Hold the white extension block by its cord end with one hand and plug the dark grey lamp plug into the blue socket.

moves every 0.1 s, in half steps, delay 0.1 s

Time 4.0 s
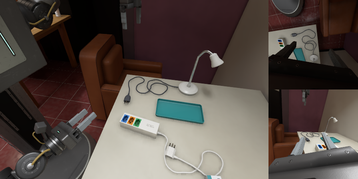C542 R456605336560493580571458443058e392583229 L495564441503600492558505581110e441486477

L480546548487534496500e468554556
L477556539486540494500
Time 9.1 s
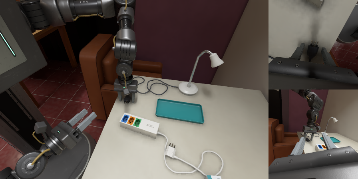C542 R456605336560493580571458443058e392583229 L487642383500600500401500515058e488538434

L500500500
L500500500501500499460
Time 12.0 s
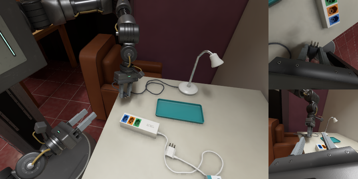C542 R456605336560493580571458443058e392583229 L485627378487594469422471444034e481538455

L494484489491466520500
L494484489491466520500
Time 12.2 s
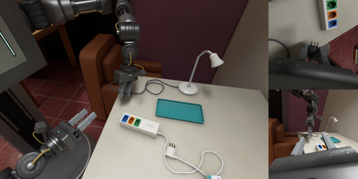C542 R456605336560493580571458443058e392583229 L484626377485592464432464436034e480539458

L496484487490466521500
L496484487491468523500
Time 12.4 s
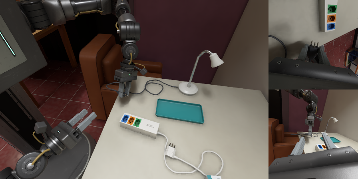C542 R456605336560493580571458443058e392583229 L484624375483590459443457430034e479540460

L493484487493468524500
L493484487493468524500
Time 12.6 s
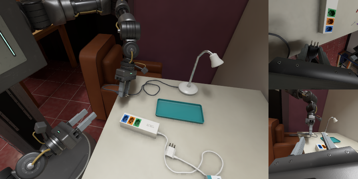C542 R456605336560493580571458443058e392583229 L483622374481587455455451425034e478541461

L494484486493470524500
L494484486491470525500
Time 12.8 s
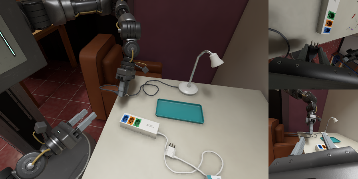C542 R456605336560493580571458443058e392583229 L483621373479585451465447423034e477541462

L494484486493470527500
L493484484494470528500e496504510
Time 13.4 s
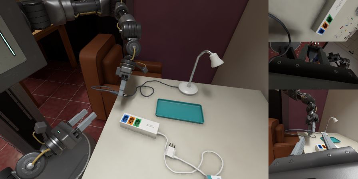C542 R456605336560493580571458443058e392583229 L481617368474574439507438422034e475544466

L492486483497474531500
L493484482495474532500
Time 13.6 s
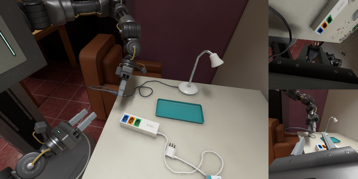C542 R456605336560493580571458443058e392583229 L480615366472570434524438425034e474546467

L492486483495476532500
R501498501 L492486483495476532500
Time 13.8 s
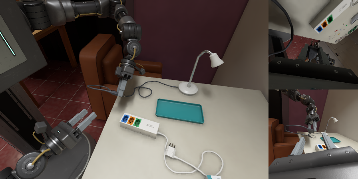C542 R456605336560493580571458443058e392583229 L479613364470566431537441428034e474547468

R508498511 L493486482495476532500
R518498524 L493486482497478531500
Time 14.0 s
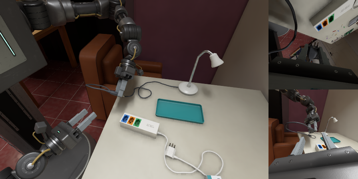C542 R456605336560493580571458443058e392583229 L479612363469562428547444432034e473548468

R528496540 L493488484497482528500
R533496548 L493490487497486525500
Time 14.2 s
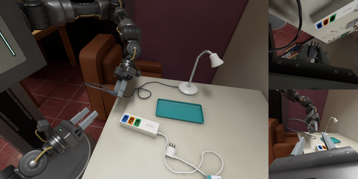C542 R459605339560493580571458443058e395584232 L478610361468557424560451438034e473550468

R534496546 L496492490497490520500
R528496537 L497494491498492516500
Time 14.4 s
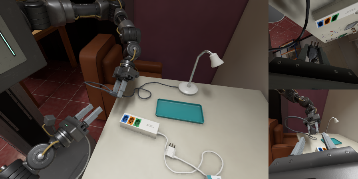C542 R462605343560493580571458443058e397585234 L477610360467554423566454440034e473551469

R520496528e525498526
R514498520501500501500
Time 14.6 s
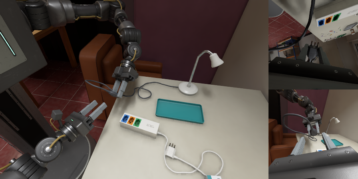C542 R465604348560493580571458443058e402586239 L477609359466552421571458443034e473552468

R508498511
hold
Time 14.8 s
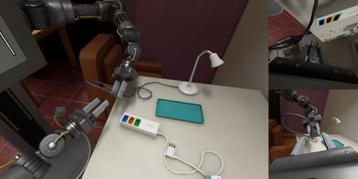C542 R467604349560492580571459443058e403586241 L477609359466552421571459443034e473552468

hold
hold
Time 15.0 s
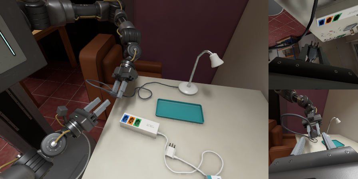C542 R467604350560493580571459443058e403586241 L477609359466552421571459443034e473552468

hold
R506500509
R514500520
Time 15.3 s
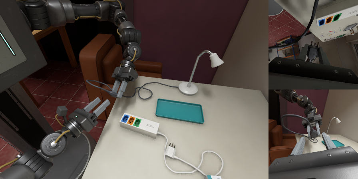C542 R467604350560493580571459443058e403586241 L477609359466552421571458443034e473552468

R522498531499502499500
R527498536
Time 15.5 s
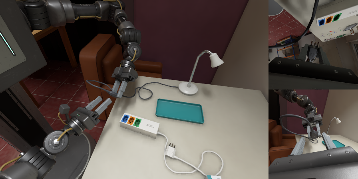C542 R469604352560492580571459443058e404586242 L477609359467552421571458443034e473552468

R525498534
R522500528
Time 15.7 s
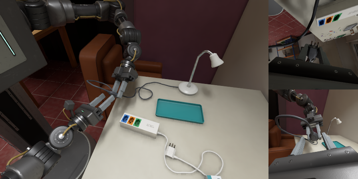C542 R472604357561492579570458442058e408587247 L477609359466552421571458443034e473552468

R517498520500502500500
R513498516
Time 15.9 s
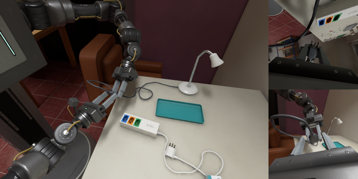C542 R474604359561492579570458442058e409587250 L477609359466552421571458443034e473552468

R506498509
hold
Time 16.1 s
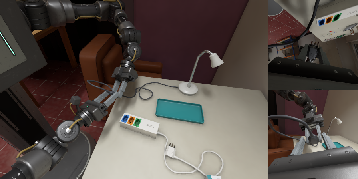C542 R475603360561492579570458442058e410588251 L477609359466552421571458443034e473552468

hold
R499500499500500500460
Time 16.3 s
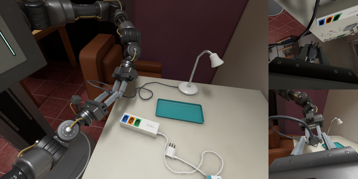C542 R475603360561492579570458442058e410588251 L477609359466552421571458443034e473552468

R499500499500500500460
R500500500500500500460
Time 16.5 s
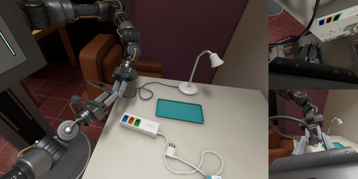C542 R475603360561492579570458442047e410588251 L477609359466552421571458443034e473552468

R500500500500500500460
hold
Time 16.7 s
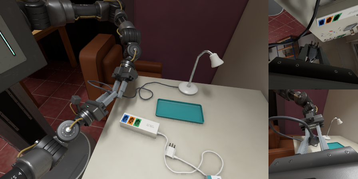C542 R475603360561492579570458442033e410588251 L477609359467552421571458443034e473552468

hold
hold
hold
L499498499500500500522
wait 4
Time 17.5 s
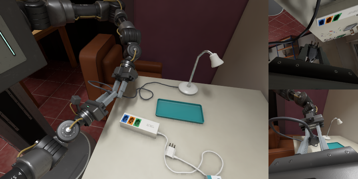C542 R475603360561492579570458442033e410588251 L477609359467552421571458443034e473552468

L500500500
hold
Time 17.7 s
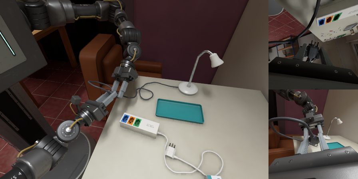C542 R475604360561493579570458442033e410588251 L477609359466552421571458443052e473552468

hold
L501496507
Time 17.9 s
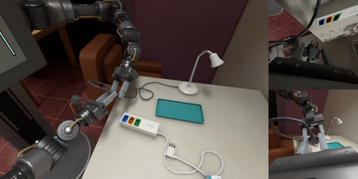C542 R475604360561493579570458442033e410588251 L477609359466552421571458443056e473552468

L507488518
L515478527
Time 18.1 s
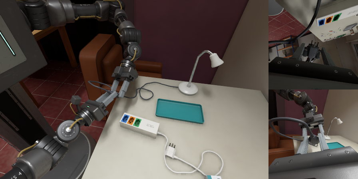C542 R475604360561493579570458442033e410588251 L478608360467552421571458443056e472551470

L525474529
L534476520504502490500
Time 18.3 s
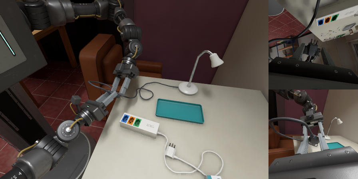C542 R475604360561493579570458442033e410588251 L480606363467552421571458443056e471549471

L541486505512508472500e513466485
L544494488517512458500e526458466
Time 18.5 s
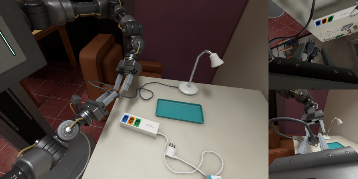C542 R475604360561493579570458442033e410588251 L483604365468555422568456441056e471548471

L545500475520516452500
L547504468523518452537
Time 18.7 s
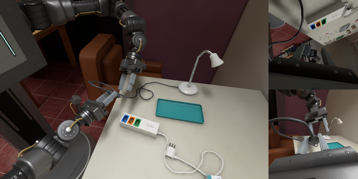C542 R475603360561493579570458442033e410588251 L489604362476566429554449433056e475542466

L550508462524518454500
L551512458526520455500
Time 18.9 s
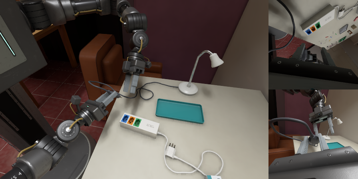C542 R475603360561493579570458442033e410588251 L494605358483575436541447426064e479539459

L551516452527522456500
L549520450529524458500
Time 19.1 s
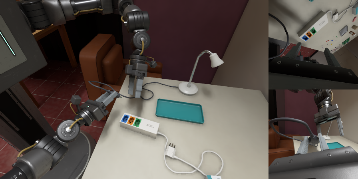C542 R475604360561493579570458442033e410588251 L499606354490583445527449419093e483536449

L547524451530524459500
L544526454531524461500
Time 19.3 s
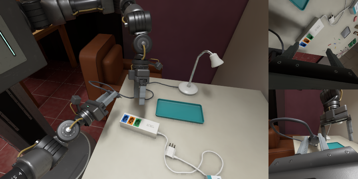C542 R475604360561493579570458442033e410588251 L504609349498589454512454412093e487532438

L540528458533526465500
L536532462534528466500
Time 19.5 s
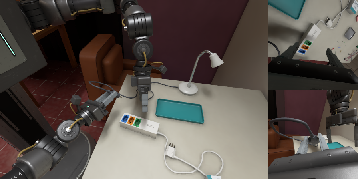C542 R475604360561493579570458442033e410588251 L507611345504592461502461408093e488531432

L531536466536528468500e503476383
L524536476534526472500e497482394
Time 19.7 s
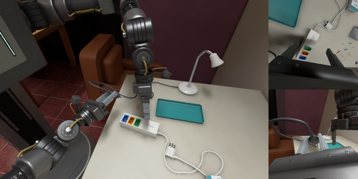C542 R475604360561493579570458442033e410588251 L512615341513596475485477404093e489528414

L517530486530522476500
L509526494526516483500
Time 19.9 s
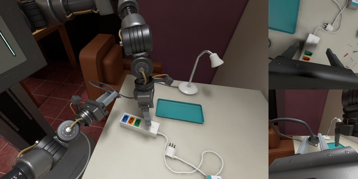C542 R475604360561492579570458442033e410588251 L514618339520597484476489404093e488527405

L504522499519512487500
L501514501513508493500
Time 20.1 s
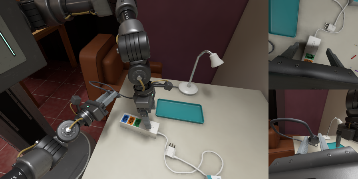C542 R475604360561493579570458442033e410588251 L514620339523597489472496404093e488527402

hold
L500500500
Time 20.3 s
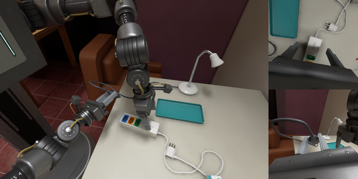C542 R475604360561493579570458442033e410588251 L515621339525597492469500405093e487527398

L500500500
hold
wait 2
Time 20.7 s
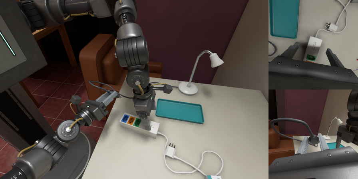C542 R475604360561493579570458442033e410588251 L515621339525597492469500405093e487527398

L500510500
L503520500
L506534497
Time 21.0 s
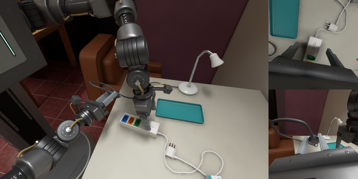C542 R475603360561493579570458442033e410588251 L515623339525597492469500405093e487529398

L507540496
L504544499
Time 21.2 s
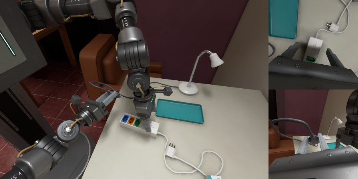C542 R475604360561493579570458442033e410588251 L515626339525597492469500405093e488532397

L506542500
L503538500
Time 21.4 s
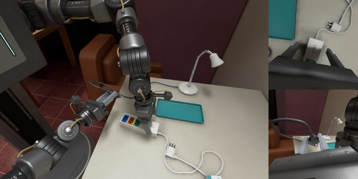C542 R475604360561493579570458442033e410588251 L516631338524597492469500405093e488535396

L503532500
L501524499
